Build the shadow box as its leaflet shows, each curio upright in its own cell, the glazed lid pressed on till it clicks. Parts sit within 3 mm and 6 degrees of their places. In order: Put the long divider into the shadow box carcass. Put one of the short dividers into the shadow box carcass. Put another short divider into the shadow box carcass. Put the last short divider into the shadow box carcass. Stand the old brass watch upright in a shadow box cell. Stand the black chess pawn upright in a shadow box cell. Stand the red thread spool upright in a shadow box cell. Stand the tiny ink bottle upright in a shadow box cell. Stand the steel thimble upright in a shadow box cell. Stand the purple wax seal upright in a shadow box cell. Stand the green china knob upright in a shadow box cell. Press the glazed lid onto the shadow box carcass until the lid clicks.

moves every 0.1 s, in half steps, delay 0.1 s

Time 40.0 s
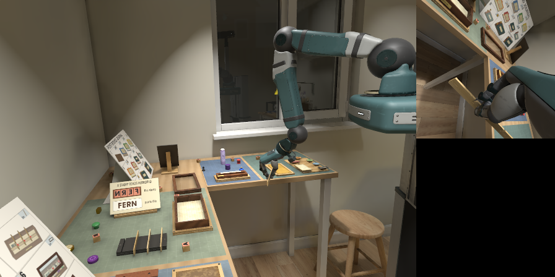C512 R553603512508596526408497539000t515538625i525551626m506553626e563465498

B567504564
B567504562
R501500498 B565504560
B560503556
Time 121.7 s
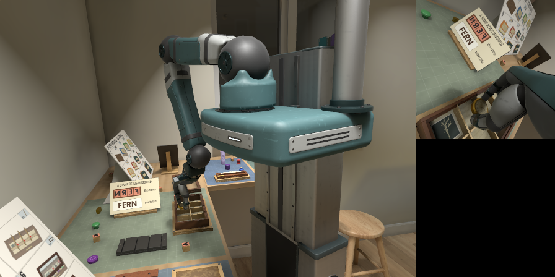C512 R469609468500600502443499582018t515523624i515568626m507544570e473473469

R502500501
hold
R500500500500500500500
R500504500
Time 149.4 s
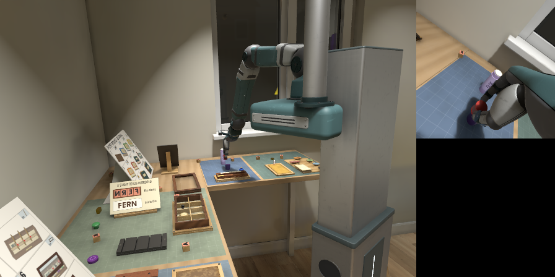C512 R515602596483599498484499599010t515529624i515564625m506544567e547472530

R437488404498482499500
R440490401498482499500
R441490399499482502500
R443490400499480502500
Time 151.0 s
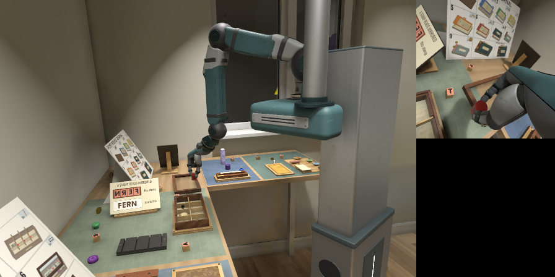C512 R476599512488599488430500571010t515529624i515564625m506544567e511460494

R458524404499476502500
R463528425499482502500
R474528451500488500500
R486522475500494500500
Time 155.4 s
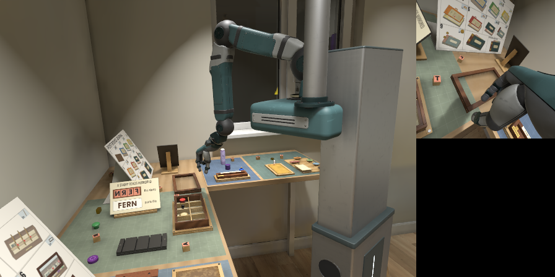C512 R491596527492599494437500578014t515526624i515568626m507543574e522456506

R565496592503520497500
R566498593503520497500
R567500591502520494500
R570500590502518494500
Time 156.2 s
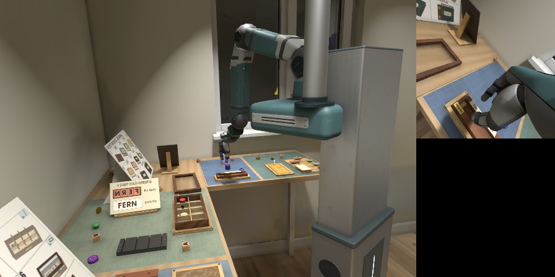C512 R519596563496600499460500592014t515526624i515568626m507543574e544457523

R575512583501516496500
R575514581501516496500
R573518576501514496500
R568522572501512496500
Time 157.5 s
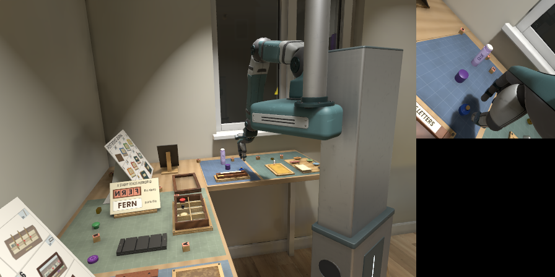C512 R542604589500600500477500597014t515526624i515568626m507543574e559469533

R492540514500498500500
R492552516
R493550512
R496544505
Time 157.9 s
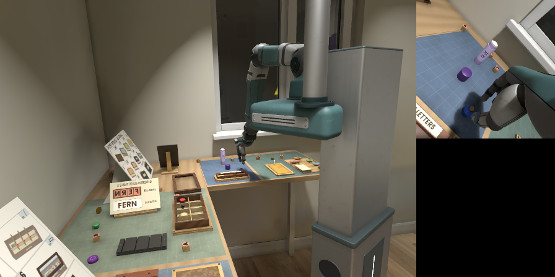C512 R540612591500600500476500597014t515526624i515568626m507543574e558478535

R499536502
R500522500
hold
R500500500
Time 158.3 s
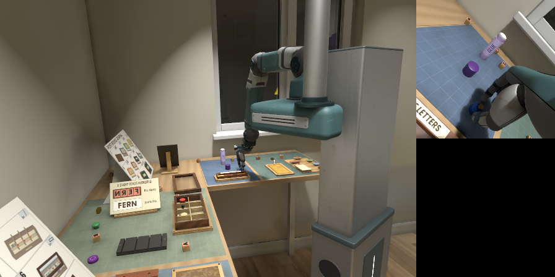C512 R540619592500600500476500597014t515526624i515568626m507543574e558483535

hold
Rt500505500i500495500
hold
Rt500505500i500494500
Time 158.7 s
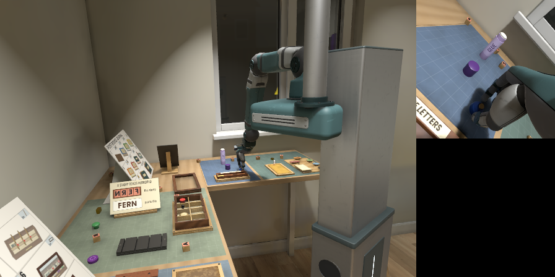C512 R540619592500600500476500597011t515528624i515566626m507543574e558483535

Rt500504500i500494500
Rt500504500i500494500
Rt500504500i501494500
Rt500504500i501494500
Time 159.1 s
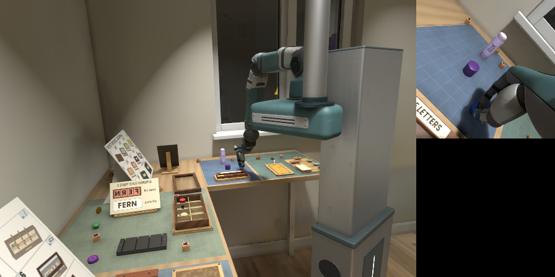C512 R540619592500600500476500597002t515533624i516559626m507543574e558483535

Rt500501499i501497499
Rt500505498i501494497m500500498
Rm500500497
Rt501507498i501494498m500500497
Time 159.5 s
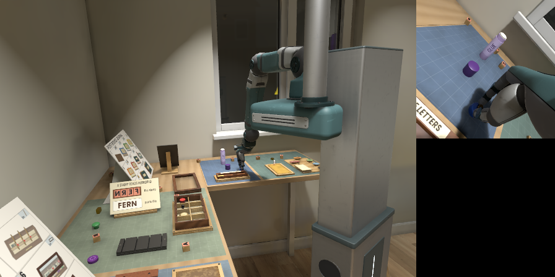C512 R540619592500600500476500597001t515534624i516556625m507543573e558483535

Rm500500497
Rm500500497
Rm500500497
hold
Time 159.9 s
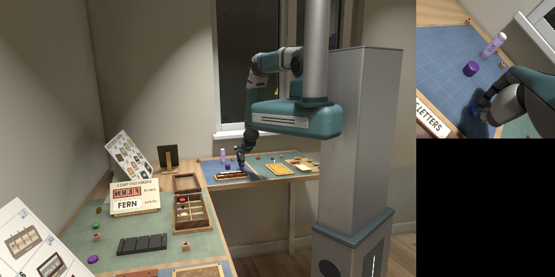C512 R540619592500600500476500597001t515534624i517556625m507543569e558483535

R500496500t501506499m500500497
R500480500
R499462497
R490450483500496500500
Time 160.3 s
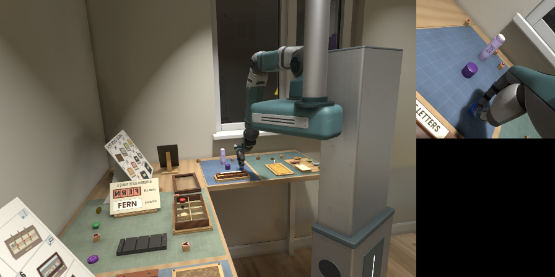C512 R540615592500600500476500597001t515534624i517556625m507544566e558480535

R478448463498494499500
R462452438498488499500
R448460419500484500500
R440468407500482500500
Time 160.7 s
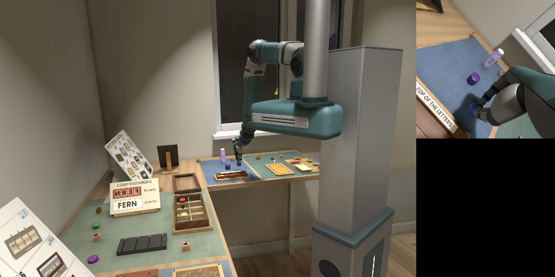C512 R533605580500600500468500595000t515534624i517556625m507543566e553468531

R439474405498480499500
R439478403498480499500
R440480401500480500500
R444482398500478500500
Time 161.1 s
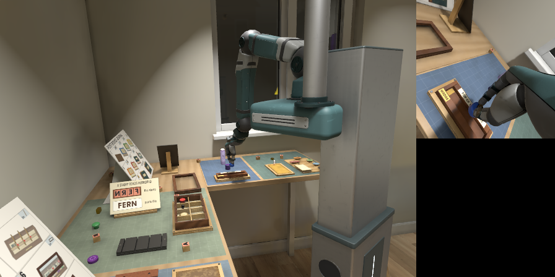C512 R521600561500600500455500589000t515534624i517556625m507543566e543460524

R446484397498478499500
R447486395498476499500
R449488394500476500500
R453488391500474500500
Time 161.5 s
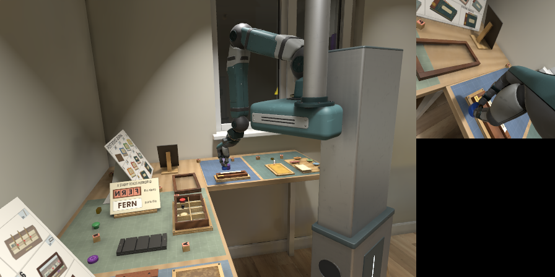C512 R511597540501600500440500580000t515534624i517556625m507543566e533456516

R455490390498474499500
R458494389498472499500
R461496388499472502500
R463498387499470502500
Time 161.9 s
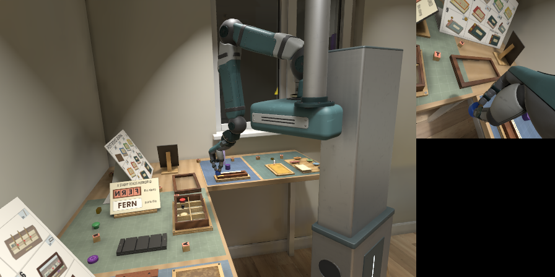C512 R503595517501600500426500567000t515534624i517556625m507543566e522454505

R466500385498468499500
R468502386498468499500
R468504386499466502500
R468508384499466502500
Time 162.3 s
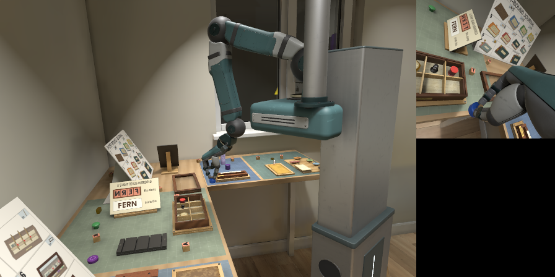C512 R496595495501600500412501548000t515534624i517556625m507543566e511455491

R468512384498466499500
R468518386498464499500t502506498i500495499m500501500
R464520389499464502500
R464526395499468502500
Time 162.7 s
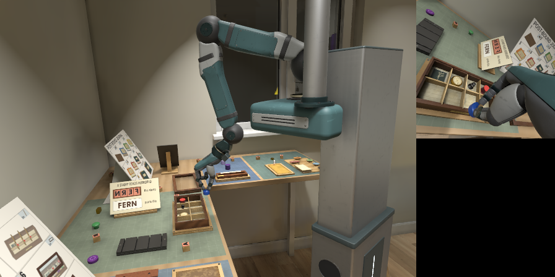C512 R490599472501600501403501525000t516535624i516557626m507544566e502459473

R466530407497472501500
R475530432497480501500
R485526457499488502500
R491516479t500504499
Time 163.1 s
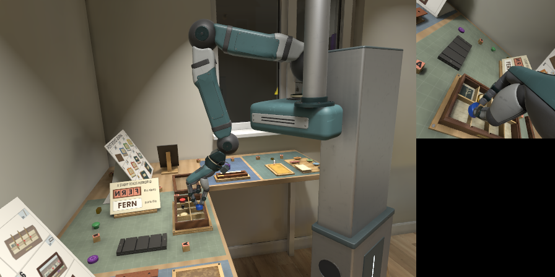C512 R484605458500600500400500510000t517535624i516557626m507544566e498465461

R497506492i501495498m500500501
hold
hold
R499514502t499504499
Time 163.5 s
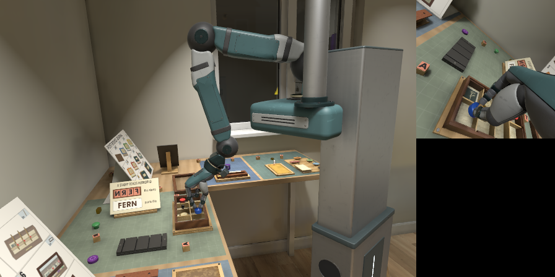C512 R484605457500600500400500509001t517535624i516557626m507544567e497466460

R497526501498502499500
R497534501
R499534502
R502532501
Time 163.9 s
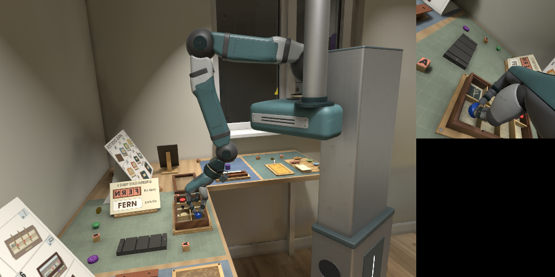C512 R484612457500600499401500510001t516535624i516556626m507544567e496472460

R502526501499500502500
R502516501
hold
hold
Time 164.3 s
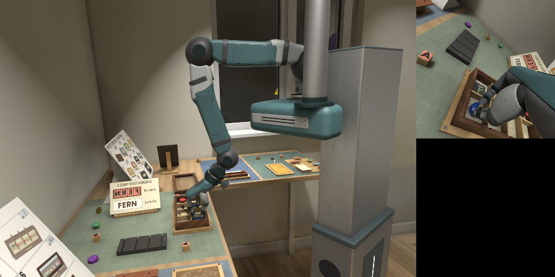C512 R484615457499600499401499510001t516535624i516556625m507544567e495477460

R500500500t500503499i500497499
Rt500501500i500499500
Rt500499500i500501500
Rt500497500i500503500
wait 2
Rt500501500i499503500m500500502
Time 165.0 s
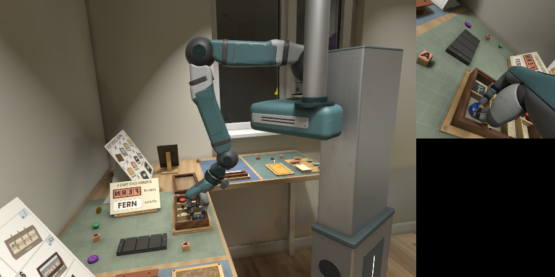C512 R484615457499600499401500510005t516531624i516559625m507544567e495477460

Rt500501500
Rm500500502
Rm500500502
Rm500500502
Rm499500502
Rm499500502
R500498500m500500502
R500482500m500500502
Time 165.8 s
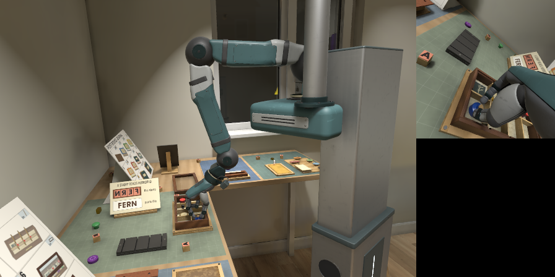C512 R484615457499600499401500510006t516532624i515562626m506544572e495476460

R502464501
R502450505500502500500m500499501
R509448514500504500500t500494500i500506500m500499501
R523452539498514499500t500492500i500508500
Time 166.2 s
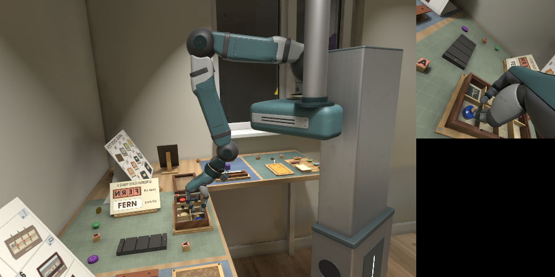C512 R484606459499600499401499512006t516531624i515562625m506544574e497467461

R541458566498524499500
R550466584498532499500
R556474591497536501500
R556480593497538501500
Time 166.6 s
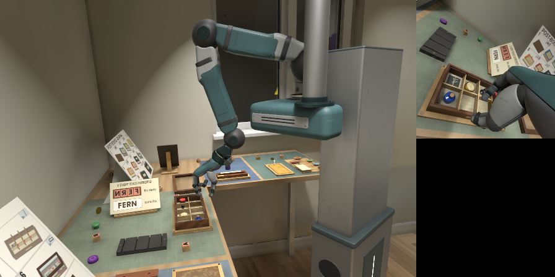C512 R494599474499600498405500532017t515525624i515569626m506543574e502461476

R556486591499538502500
R557490589500536500500
R558492587500536500500
R561494586498538499500
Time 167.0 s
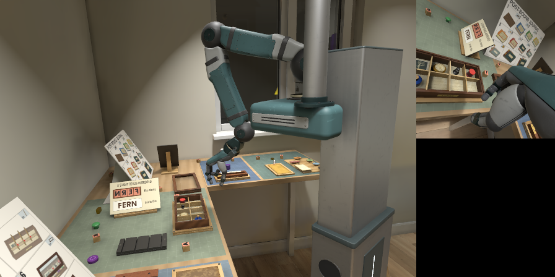C512 R505596491497600497417500556017t515525624i515569626m506543574e510460493

R561496584499538502500
R562498583499538502500
R563500581499538502500
R565502580499538502500
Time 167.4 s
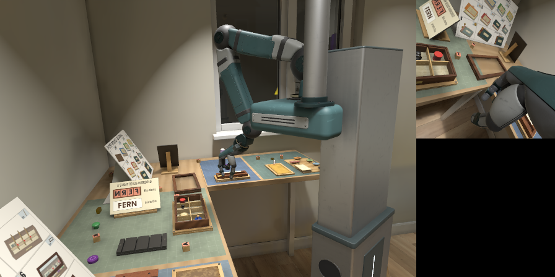C512 R517596507495600496435500576017t515525624i515569626m506543574e522460509

R570502579499538502500
R572504578499538502500
R575504577499538502500
R580506575499538502500
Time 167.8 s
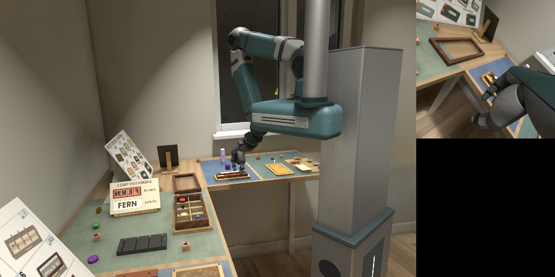C512 R531597523492600497459500591017t516525624i515569626m506543574e538460521

R583508574500536500500
R586508571500536500500
R591508568499538502500
R594510567501538503500
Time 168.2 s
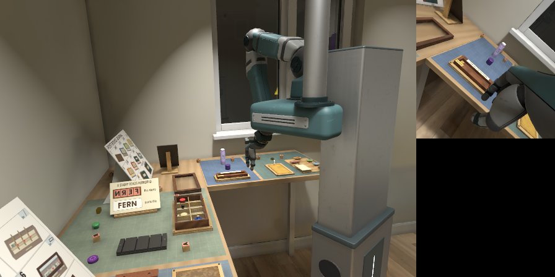C512 R548598538490600498484500599017t516525624i515569626m506543574e556460529

R596510562502534501500
R599510559500534500500
R601510555499534502500
R602510551501532503500
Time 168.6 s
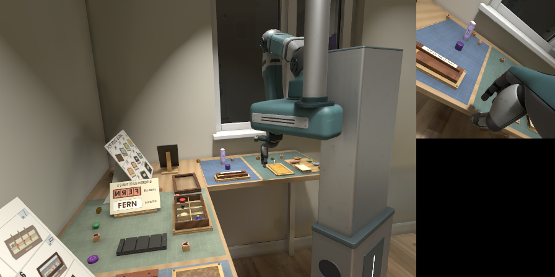C512 R567601550488599501509500600017t516525624i515569626m506543574e574461533

R604510547502530501500
R606508542500530500500
R607508538500530500500
R609508534502530501500
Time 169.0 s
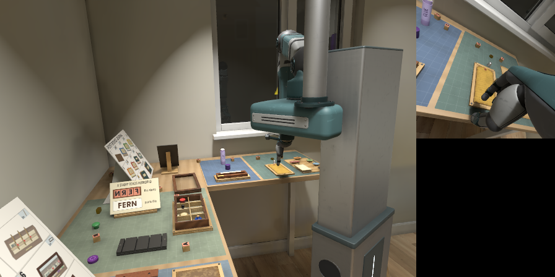C512 R588603559488599504531500595017t516525624i515569626m506543574e590463533

R610508531502528501500
R611508524502528501500
R612508521500526500500
R614508517500526500500
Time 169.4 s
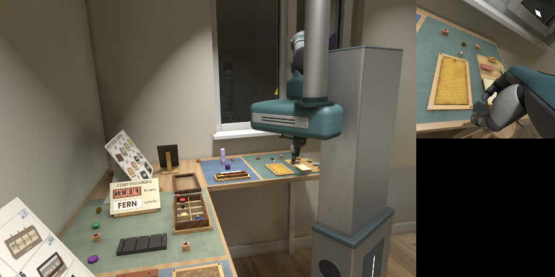C512 R610604565488599507549500587017t516525624i515569626m506543574e605465530

R613506513502526501500
R614506506502526501500
R613506502502524501500
R613504497500524500500
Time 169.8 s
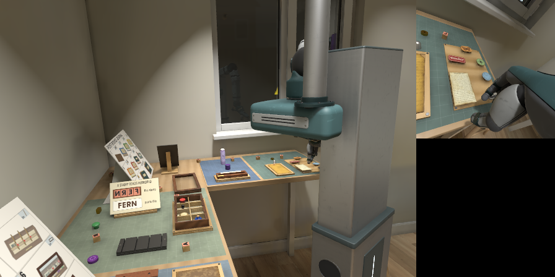C512 R633606567488599510564500577017t516525624i515569626m506543574e618467525

R614504494502524501500
R613502487502524501500
R609502479502522501500
R602500471500522500500
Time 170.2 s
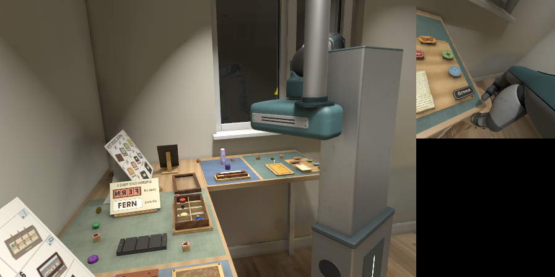C512 R656607565489599513576500565017t516525624i515569626m506543574e629470519

R592500470500520500500
R569500471501516498500
R546500475501510498500
R524500484
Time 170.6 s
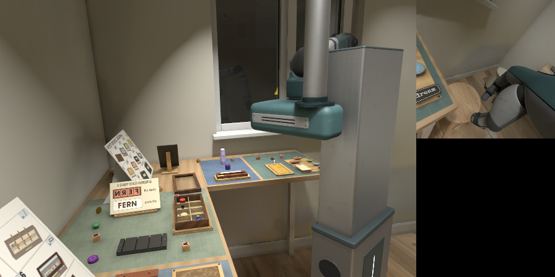C512 R670607559490598514583500556017t516525624i515569626m506543574e636471513

R509500493500502500500
hold
hold
hold
B508500506
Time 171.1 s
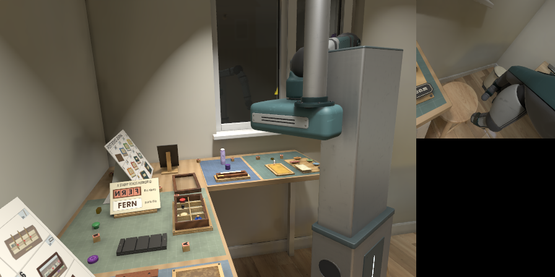C512 R672607559490598514583500555017t516525624i515569626m506543574e636471513

B521500517
B536501531
R493500506 B548502541
R497500503 B557503548
